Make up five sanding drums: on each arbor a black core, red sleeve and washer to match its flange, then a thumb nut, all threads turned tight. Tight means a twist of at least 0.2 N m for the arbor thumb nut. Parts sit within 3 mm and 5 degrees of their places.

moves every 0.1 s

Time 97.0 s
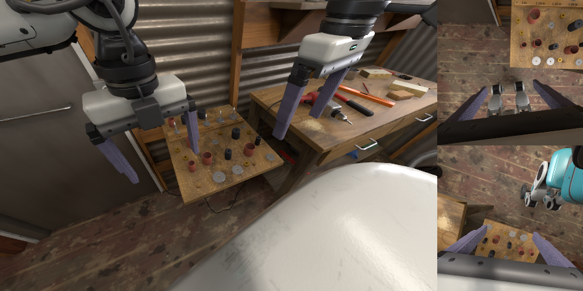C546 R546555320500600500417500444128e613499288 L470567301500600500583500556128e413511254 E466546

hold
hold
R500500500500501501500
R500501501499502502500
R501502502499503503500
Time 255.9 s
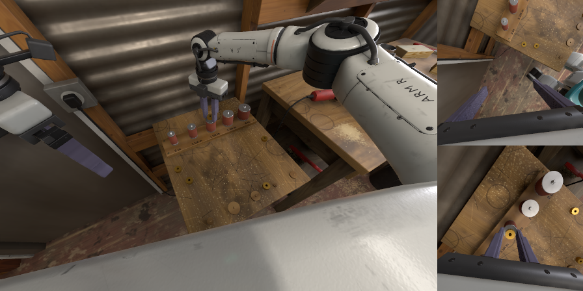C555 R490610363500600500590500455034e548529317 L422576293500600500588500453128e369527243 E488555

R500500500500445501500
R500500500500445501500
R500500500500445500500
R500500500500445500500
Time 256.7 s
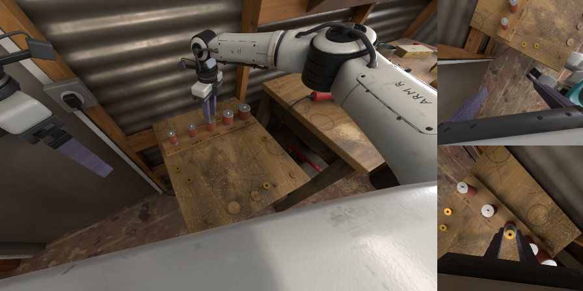C555 R490610363500600500536500593034e549531317 L422575293500600500588500453128e369527243 E488555

R500500500500444500500
R500500500500444500500
R499500500499445500500
R500500500499445500500
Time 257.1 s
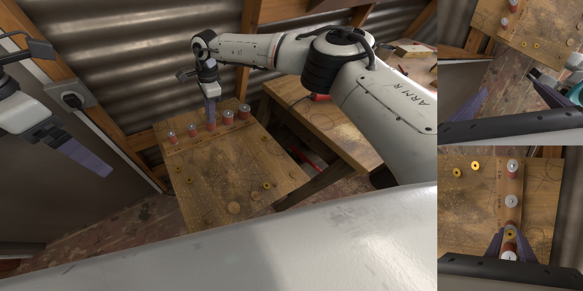C555 R490610363500600500456500590034e549533317 L422575293500600500588500453128e369527243 E488555

R500500500500445500500
R500500500500445500500
R501500500500445500500
R500500500500445500500
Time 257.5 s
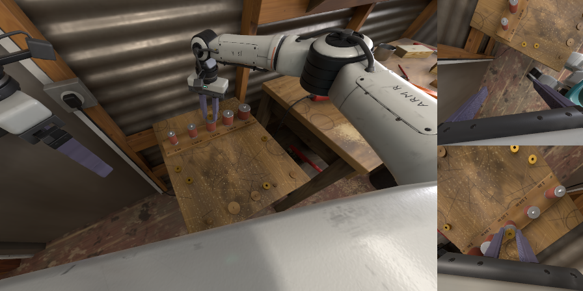C555 R491610363500600500404500528034e550534317 L422575293500600500588500453128e369527243 E488555

R500500500500445500500
R500500500500445500500
R500500500500445500500
R500500500500449500500
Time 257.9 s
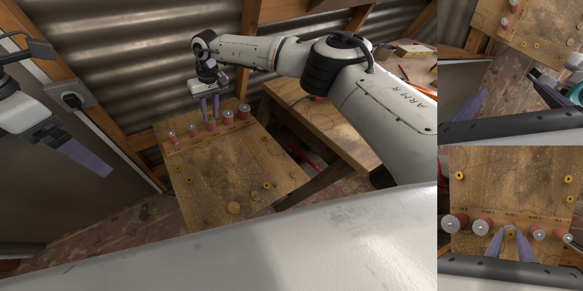C555 R491610363500600500410500457034e550534317 L422575293500600500588500453128e369527243 E488555

R500500500500468500500
R500500500500488500500
hold
R499500500500500500480
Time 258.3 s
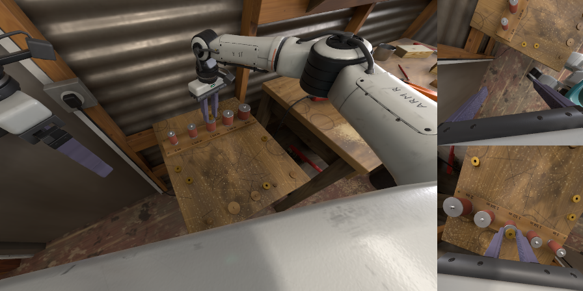C555 R491610363500600500426500433034e550535317 L422575293500600500588500453128e369527243 E488555

hold
hold
hold
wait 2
R500500500500523500500e499496500 Le500500500
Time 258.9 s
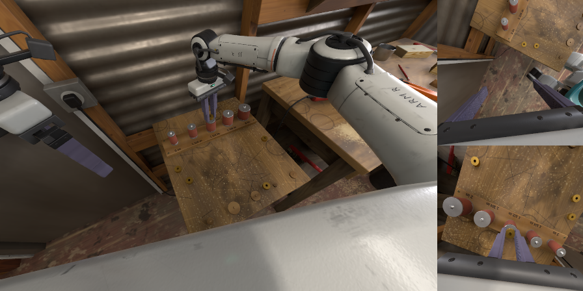C555 R490610363500600500426500433024e550535317 L422575293500600500588500453128e369527243 E488555

R500500500500547500500
R500500500500555500500
R500500500500555500500
R500500500500555500500
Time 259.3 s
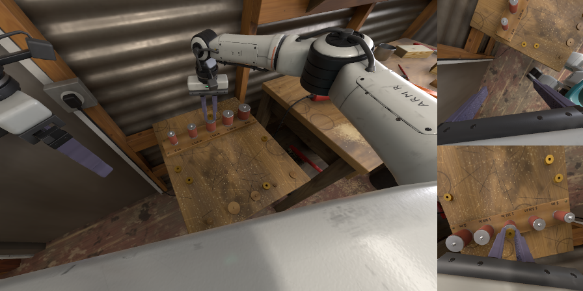C555 R490610363500600500400500491024e550533317 L422575293500600500588500453128e369527243 E488555

R500500500500555500500
R500500500500555500500
R500500500500555500500
R500500500500555500500
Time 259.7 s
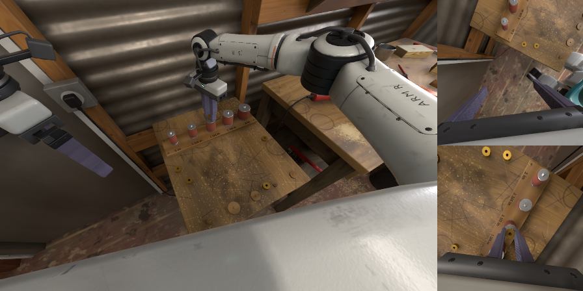C555 R491610363500600500434500575024e550533317 L422575293500600500588500453128e369527243 E488555

R499500500500555500500
R499500500500555500500e497495500
R499500500500555500500
R499500500500555500500
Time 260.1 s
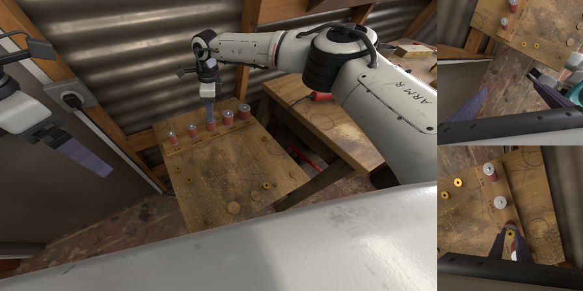C555 R491610363500600500510500599024e549531317 L422575293500600500588500453128e369527243 E488555

R499500500500555500500
R499500500500556500500
R499500501500556500500
R499500501500555500500
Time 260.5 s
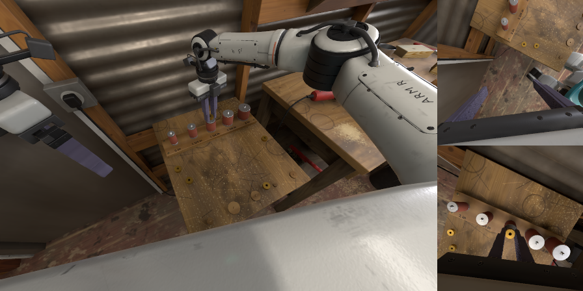C555 R491610363500600500581500559024e549531317 L422575293500600500588500453128e369527243 E488555

R499500501500555500500
R500500501500555500500
R500500501500555500500
R500500501500555499500
